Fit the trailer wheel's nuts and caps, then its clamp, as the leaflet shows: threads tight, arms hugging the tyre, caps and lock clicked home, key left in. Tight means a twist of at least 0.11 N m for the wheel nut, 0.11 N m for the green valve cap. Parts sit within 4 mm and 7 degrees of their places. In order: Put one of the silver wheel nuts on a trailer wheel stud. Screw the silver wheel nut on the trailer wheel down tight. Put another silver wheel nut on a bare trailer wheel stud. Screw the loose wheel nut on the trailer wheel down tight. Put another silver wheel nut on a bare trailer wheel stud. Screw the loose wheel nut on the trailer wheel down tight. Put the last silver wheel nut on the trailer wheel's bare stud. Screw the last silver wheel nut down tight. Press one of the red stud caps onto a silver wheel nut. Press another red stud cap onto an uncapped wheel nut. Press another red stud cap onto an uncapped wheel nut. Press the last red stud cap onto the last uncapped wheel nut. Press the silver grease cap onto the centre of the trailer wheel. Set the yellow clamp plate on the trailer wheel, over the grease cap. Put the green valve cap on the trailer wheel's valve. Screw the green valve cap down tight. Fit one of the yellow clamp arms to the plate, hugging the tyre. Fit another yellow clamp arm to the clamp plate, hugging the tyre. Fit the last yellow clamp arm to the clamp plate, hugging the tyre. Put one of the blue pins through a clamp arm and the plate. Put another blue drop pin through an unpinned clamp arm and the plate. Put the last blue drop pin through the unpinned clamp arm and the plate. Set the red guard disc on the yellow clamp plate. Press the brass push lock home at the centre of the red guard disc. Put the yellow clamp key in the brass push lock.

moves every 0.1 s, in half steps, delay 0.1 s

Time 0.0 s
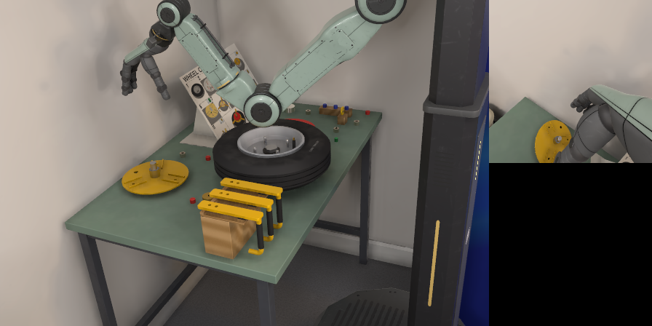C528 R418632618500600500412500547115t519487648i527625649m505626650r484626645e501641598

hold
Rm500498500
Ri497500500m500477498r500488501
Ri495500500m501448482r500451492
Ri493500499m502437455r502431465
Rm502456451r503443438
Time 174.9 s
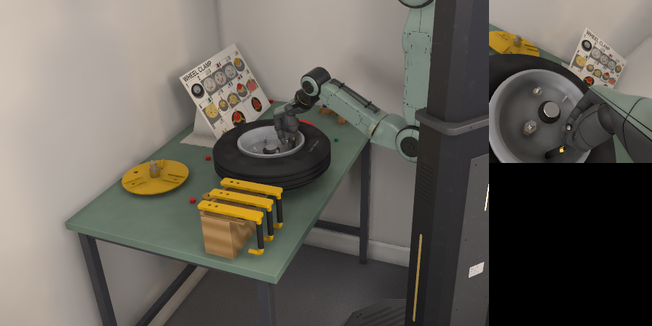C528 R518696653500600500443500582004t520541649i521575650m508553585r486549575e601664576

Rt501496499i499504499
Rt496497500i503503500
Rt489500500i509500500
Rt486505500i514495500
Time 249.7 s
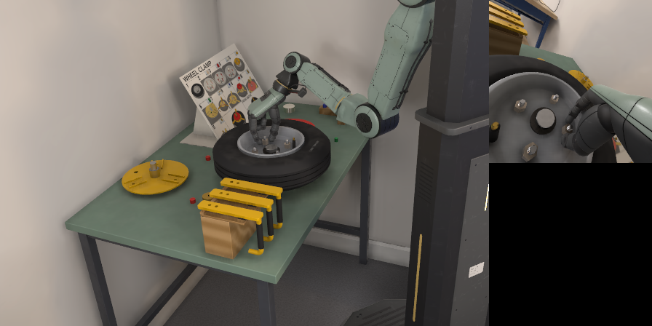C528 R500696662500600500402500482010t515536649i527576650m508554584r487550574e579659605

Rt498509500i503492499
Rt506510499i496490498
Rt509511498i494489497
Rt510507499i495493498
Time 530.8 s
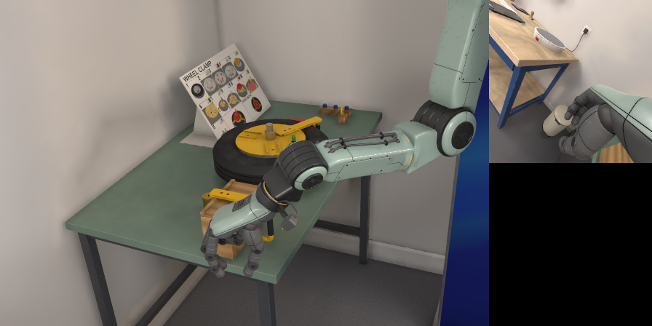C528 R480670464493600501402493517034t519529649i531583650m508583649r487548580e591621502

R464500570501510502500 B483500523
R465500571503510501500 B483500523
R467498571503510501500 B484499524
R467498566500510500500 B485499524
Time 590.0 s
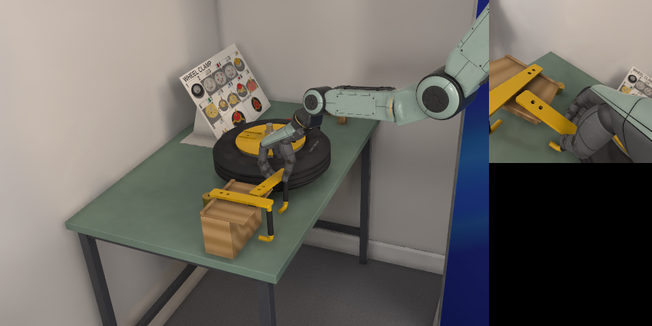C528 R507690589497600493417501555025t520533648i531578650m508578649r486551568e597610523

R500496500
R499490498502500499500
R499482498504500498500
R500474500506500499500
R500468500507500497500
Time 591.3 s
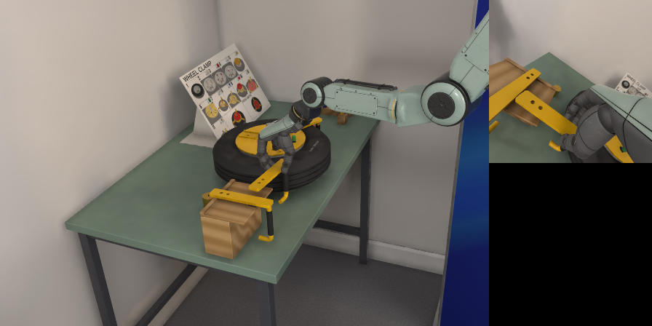C528 R507682589500600500417500555025t520533648i531578650m508578650r486551568e599612519

R512460451500482500500
R514450431500474500500
R517442417499468498500
R516438410499466498500
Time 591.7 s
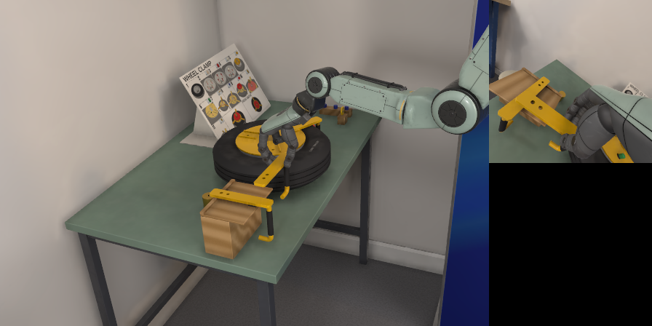C528 R509672577500600501409499541025t519534648i531578650m508578650r486551568e605617512

R518438410497466499500
R518438410497466499500
R516440410497466499500
R515442418497468499500
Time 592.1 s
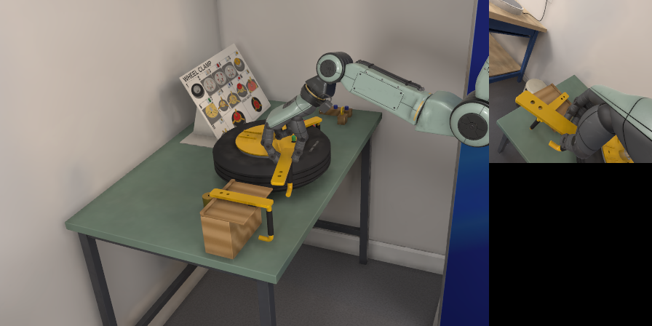C528 R513660560500600501402500520025t520533648i531578650m508578650r486551568e610619506

R514448425497470499500
R513458438497476499500
R509468455497482499500
R504480474
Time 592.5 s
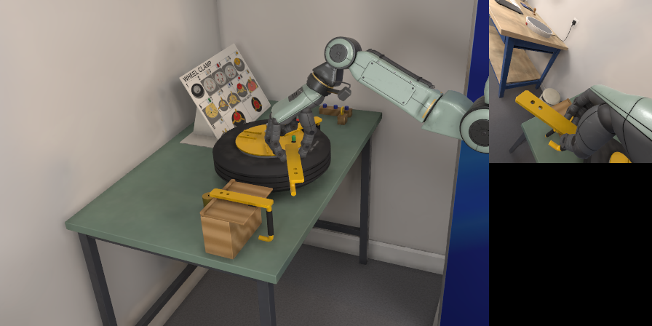C528 R516650544500600501400500499025t520533648i531578650m508578650r486551568e613620502

hold
hold
hold
hold
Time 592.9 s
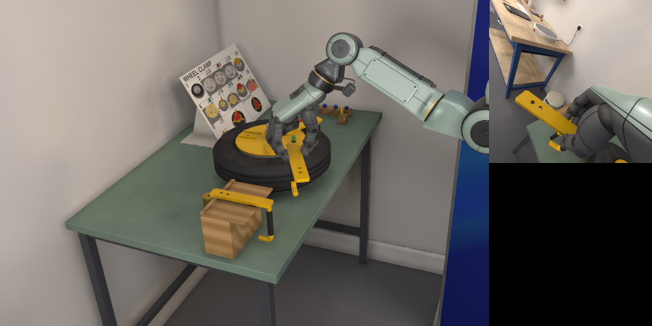C528 R517648540500600500400500495025t519533648i531578650m508578650r486551568e613620502

B503500495
B509500485
B516500473
R498500505 B522499463
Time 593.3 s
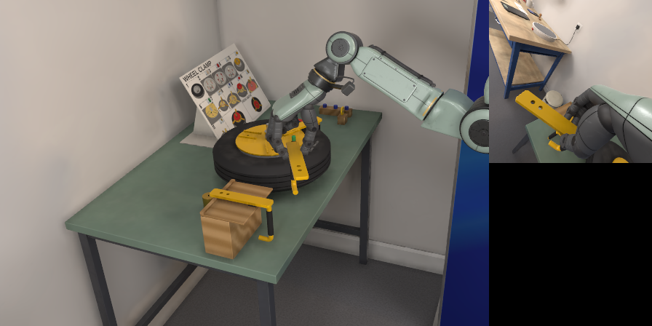C528 R517647543500600500400500497025t520533648i531578650m508578650r486551568e612620503

B528499454
B532499448
B534498443
B536498439
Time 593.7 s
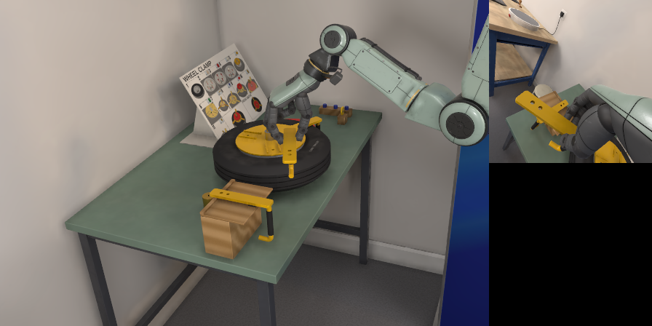C528 R516648570500600500401500512025t520534648i531578650m508578650r486551568e603620517

R503496501 B537498439
R501496502 B537498440
B535498443
B531498448
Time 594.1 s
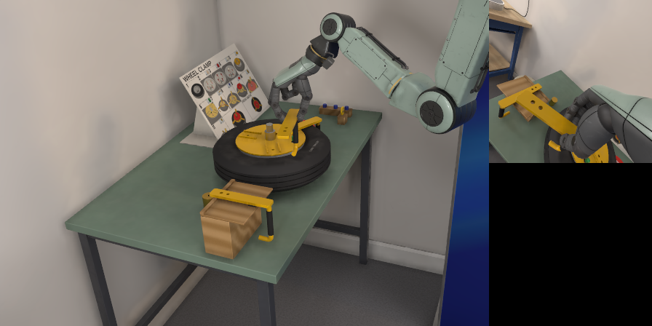C528 R520648598500600500404500529025t519533648i531578650m508578650r486551568e598620529

Rt506538484r500501500 B527499455
B523499464
B517499472
R500496496 B510499483
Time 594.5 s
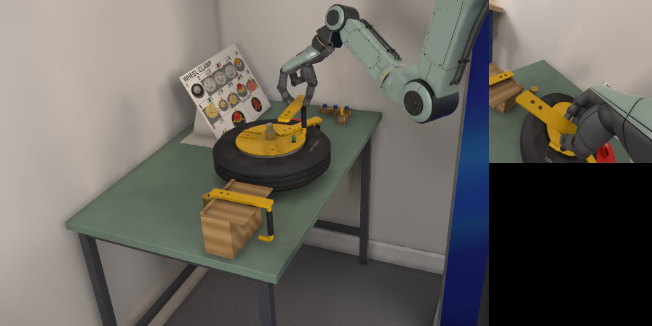C528 R527648621500600500409500542025t520534648i531578650m508578650r486552568e594620542

R498496494 B504500494
R499494494 B505500497
B513500493
B522499489
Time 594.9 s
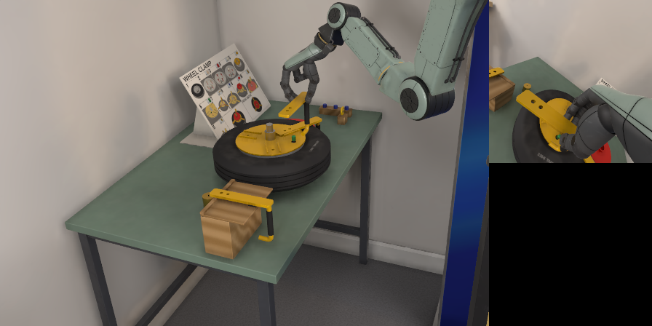C528 R528648626500600500411500545025t521534648i531578650m508578650r486552568e593620545

B530499485
B537499483
B544499480
R502496499 B549499476
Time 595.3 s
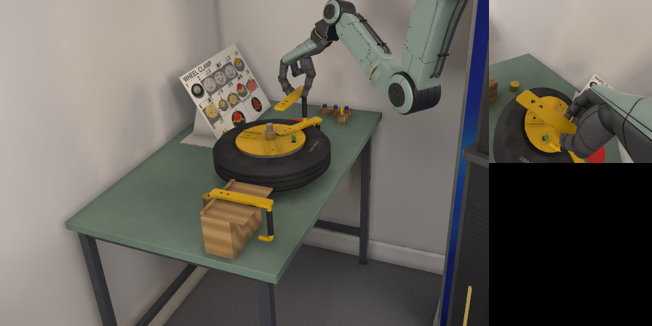C528 R526648643500600500413500550025t521534648i531578650m508578650r486552568e585620561

B554498473
B558498470
R500498504 B560498470
B561498470
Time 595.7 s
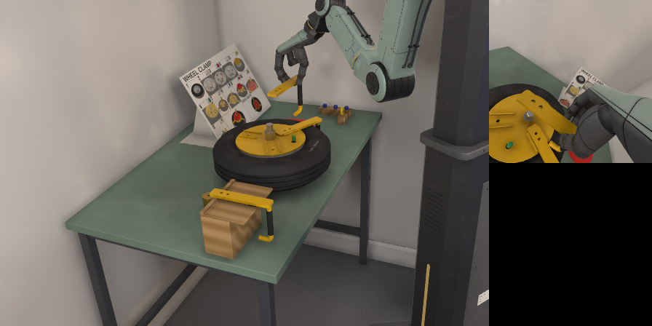C528 R524648670500600500418500557025t521534648i531578650m508578650r486552568e576620584

B561498470
B559498471
B556498472
B552499474
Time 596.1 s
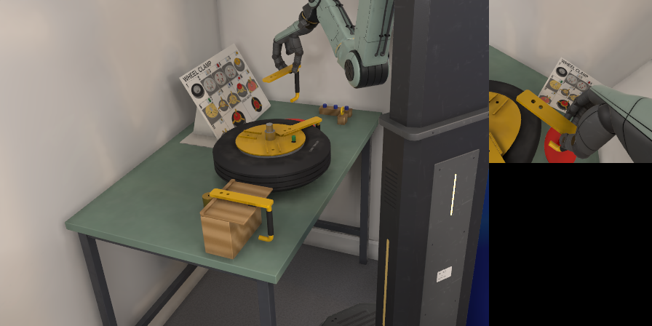C528 R525648700500600500424500565025t521534648i531578650m508578650r486552568e568620609

B546499477
B540499479
B534499482
R500494496 B526499487
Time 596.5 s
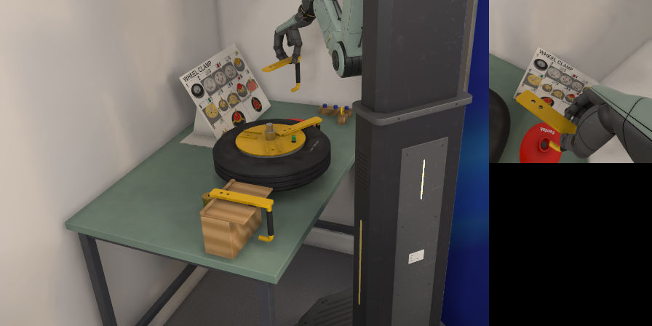C528 R527648720500600500428500569025t521534648i531578650m508578650r486552568e565620623

R500494496 B517500492
B508500497
hold
hold
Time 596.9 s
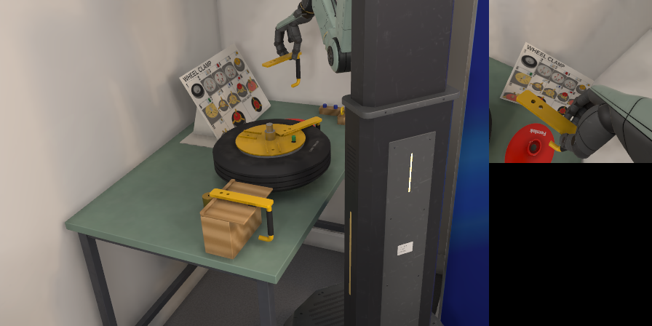C528 R527648729500600500430500571025t521534648i531578650m508578650r486552568e563620631

hold
hold
hold
hold
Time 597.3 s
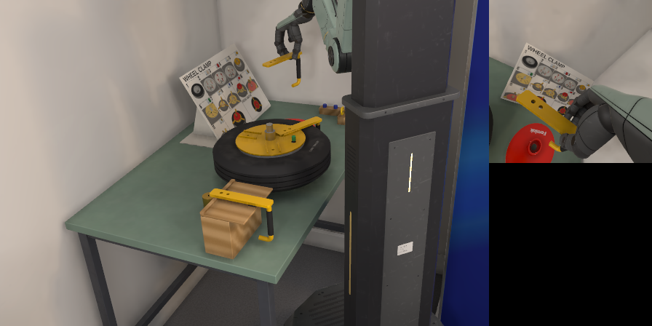C528 R528647729500600500430500571025t521534648i531578650m508578650r486552568e563620631

hold
R498496494500498500500t504538485i496478492
R480504484500486500500
R459514474500472500500
